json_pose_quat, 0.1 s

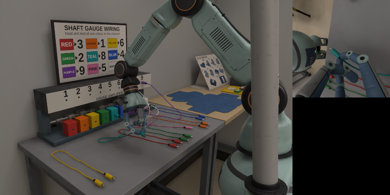R 347 144 937, -46 19 -87, 81 -31 -50, 14, tips 0 28 100, 9 0 142, -8 -1 142. Base. Camera -174 737 1295, 62 -74 -27, -77 -64 1
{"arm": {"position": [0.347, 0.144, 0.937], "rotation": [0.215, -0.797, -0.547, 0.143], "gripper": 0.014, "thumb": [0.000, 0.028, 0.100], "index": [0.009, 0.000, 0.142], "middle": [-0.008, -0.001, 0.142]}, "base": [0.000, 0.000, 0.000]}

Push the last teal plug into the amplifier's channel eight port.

{"arm": {"position": [0.359, 0.123, 0.971], "rotation": [0.191, -0.708, -0.656, 0.177], "gripper": 0.000, "thumb": [0.000, 0.028, 0.101], "index": [-0.004, -0.001, 0.135], "middle": [0.007, -0.002, 0.135]}}
